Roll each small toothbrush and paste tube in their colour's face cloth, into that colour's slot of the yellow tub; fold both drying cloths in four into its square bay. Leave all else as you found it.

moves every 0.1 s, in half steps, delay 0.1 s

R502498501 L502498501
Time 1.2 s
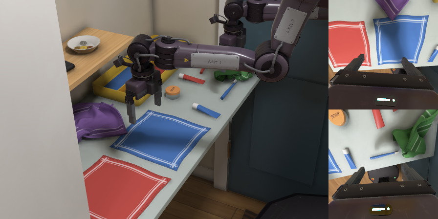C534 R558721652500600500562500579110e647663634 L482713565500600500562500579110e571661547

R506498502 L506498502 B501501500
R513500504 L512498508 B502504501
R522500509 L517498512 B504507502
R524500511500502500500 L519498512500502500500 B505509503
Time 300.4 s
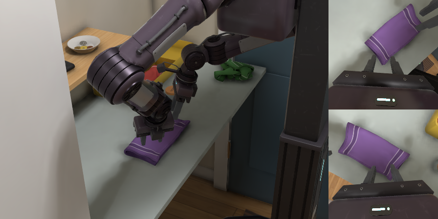C534 R503735594469595495493503600042e607660608 L485732555489590542596500527042e475623467

hold
hold
hold
R492500493500512494528 L492484485496504499500
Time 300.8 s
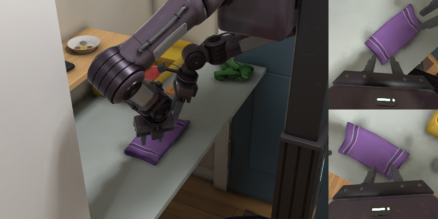C534 R503735594469595495493503600042e608660608 L486732555488590542596500527042e475623467

R482498484498524485500 L484470470492508500500
R477496478498528485500 L479466466492508500500
R477498478498528485500 L479466466492508498500
R479498479498528485500 L480464469490508497500
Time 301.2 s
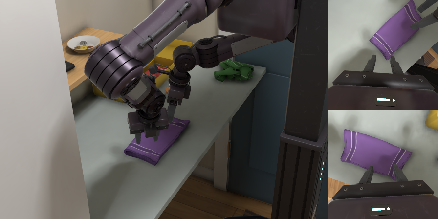C534 R499735590480598499514504599070e597663605 L481725548492593537598500521042e475615461

R479496479498528485500 L482466469490508499500
R481498480498528485500 L480466469490508499500
R481498480496528484500 L480466469490508497500
R481496481498526485500 L482468469492508498500
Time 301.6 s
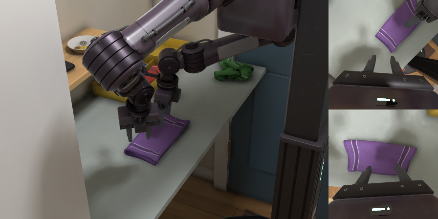C534 R494735585492600501535502593070e586664602 L476718541495595530599500515042e476609457

R483496482500522487500 L485472472492508500500
R489498488499516491500 L489478480494506500500
R494498492498512493500 L493484487496504499500
L498490493
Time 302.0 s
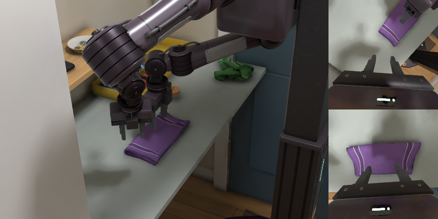C534 R490734582500600500548500588070e578664599 L473713536497596526599500510042e477605454

hold
hold
hold
R502512501
R502526501
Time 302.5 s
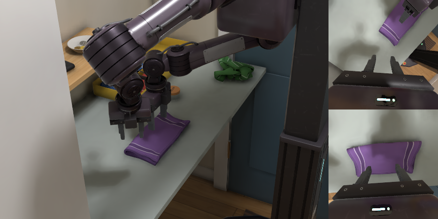C534 R490735582500600500548500588070e577663599 L473713536498596526600500510042e477604454

R502538501
R502544501
R503542503
R503538503
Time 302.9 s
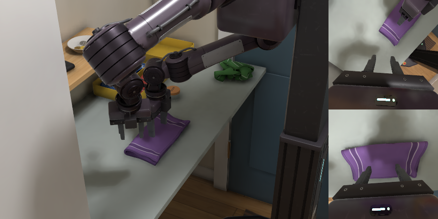C534 R490744582500600500548499588070e575663596 L473713536498596526599500510042e477605454

R502528501
R502520501
R502510501
hold
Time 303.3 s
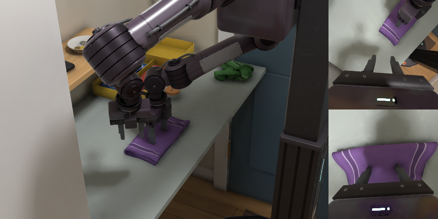C534 R490749582500600500548500588070e574663596 L473713536498596526600500510042e477604454

hold
hold
R504504501500500500496
hold
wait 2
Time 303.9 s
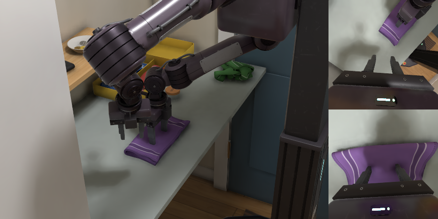C534 R490749582500600500548500588070e574663595 L473713536498596526600500510042e477605454

hold
R504504501500500500496
hold
R504504501500500500496
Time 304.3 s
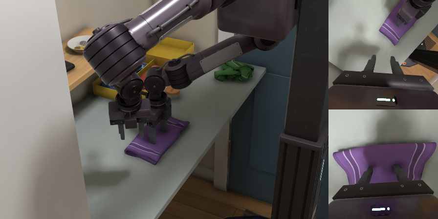C534 R490749582500600500548500588063e574663595 L473713536498596526599500510042e477605454

hold
R504504501500500500496
hold
R504504501500500500496
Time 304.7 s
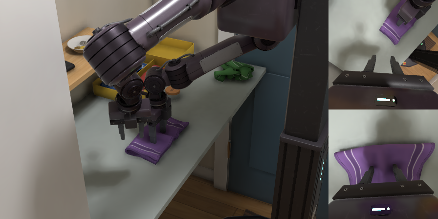C534 R490749582500600500548500588055e574663595 L473713536498596526600500510042e477605454

hold
R504504501500500500496
hold
R506504502500500500496
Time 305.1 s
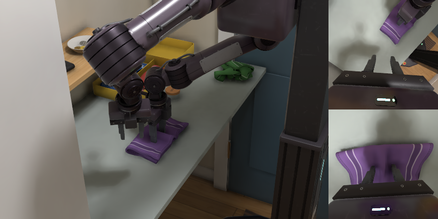C534 R490749582500600500548500588048e574663595 L473713536498596526599500510042e477605454

hold
R506504502501500498496
hold
R504504501500502500496
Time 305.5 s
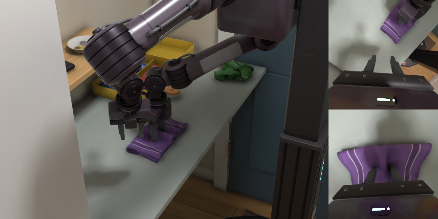C534 R490749582500600500548500588040e574663595 L473713536498596526599500510042e477605454

hold
R504504501500500500497
hold
hold
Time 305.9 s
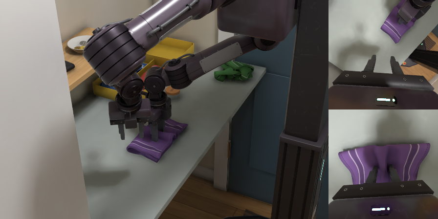C534 R490749582500600500549500587034e574663595 L473713536498596526600500510042e477605454

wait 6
R506504502500500500496
hold
hold
hold
R504504501500500500496
hold
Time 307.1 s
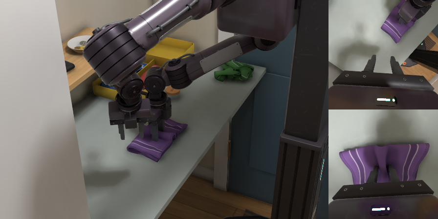C534 R490749582500600500549500587026e574663595 L473713536498596526600500510042e477605454

R504504501501500498496
hold
R504504501500500500496
hold
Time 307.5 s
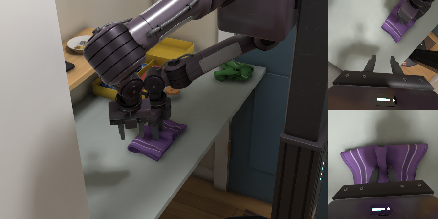C534 R490749582500600500549500587019e574663595 L473713536498596526600500510042e477605454

R506504502500500500496
hold
R506506502500500500496
hold
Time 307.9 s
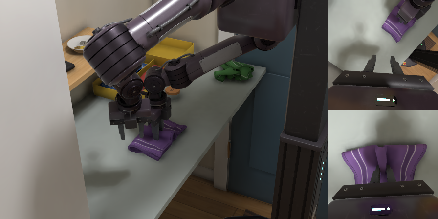C534 R490749582500600500549500587015e574663595 L473713536498596526599500510042e477605454

R506506502500500500496
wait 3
R506506502501500498497
R506506502501500498506
hold
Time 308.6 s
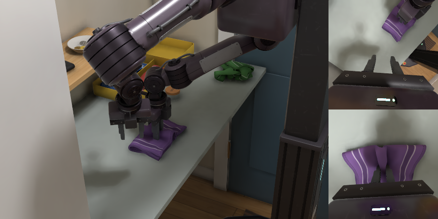C534 R490749582500600500549500587013e574663595 L473713536498596526600500510042e477605454

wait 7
R506494502
R506480502
R504466501500500500506
R502454501
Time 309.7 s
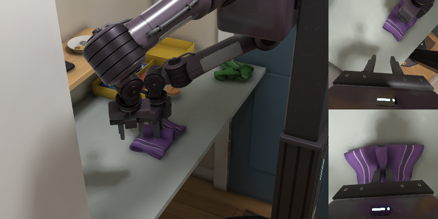C534 R490746582500600500549500587012e575663596 L473713536498596526600500510042e477605454

R504450501
R504450499
R502452501500500500506
R502452501
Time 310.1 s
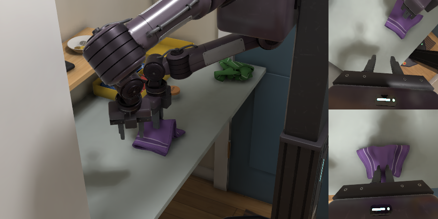C534 R491735582500600500549500587011e578664599 L473713536498596526600500510042e477604454

R502450501
R502450501
R502452501
R502452501
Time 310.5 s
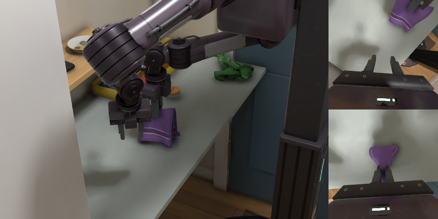C534 R490724582500600500549500587011e578664602 L473713536498596526599500510042e477604454

R502456501
R502460501
R502468501
R502478501
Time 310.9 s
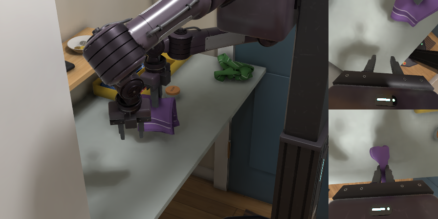C534 R490715582500600500549500587011e577664605 L473713536498596526600500510042e477604454

R502488501
hold
hold
hold
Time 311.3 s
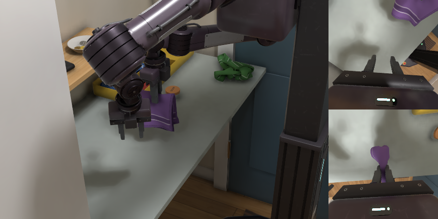C534 R490713582500600500549500587011e577664605 L473713536498596526600500510042e477604454

hold
hold
hold
hold
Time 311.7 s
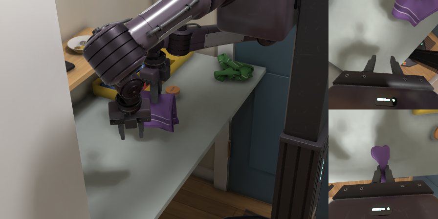C534 R490713582500600500549500587011e577664605 L473713536498596526599500510042e477604454

hold
hold
hold
hold
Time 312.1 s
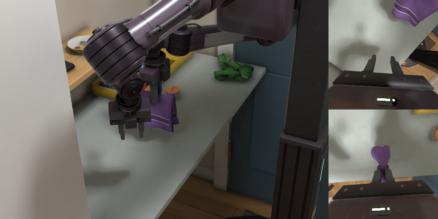C534 R490713582500600500549500587011e577664605 L473713536498596526599500510042e477604454

hold
hold
hold
hold
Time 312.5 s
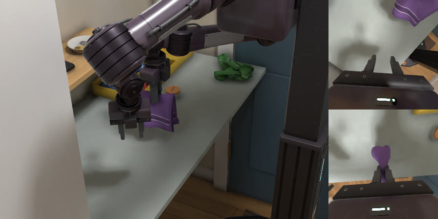C534 R490713582500600500549500587011e577664605 L473713536498596526599500510042e477604454

hold
hold
hold
hold
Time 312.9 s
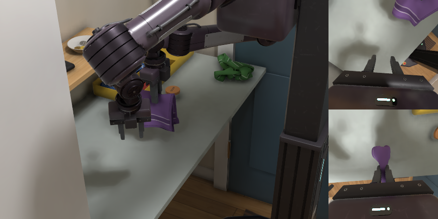C534 R490713582500600500549500587011e577664605 L473713536498596526600500510042e477604454

hold
hold
hold
hold
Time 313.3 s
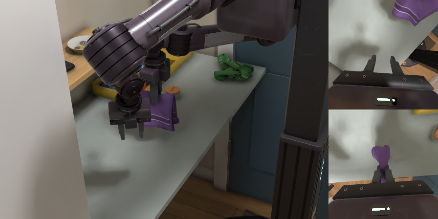C534 R490713582500600500549500587011e577664605 L473713536498596526599500510042e477605454

Re504500493
hold
Re506500487
hold
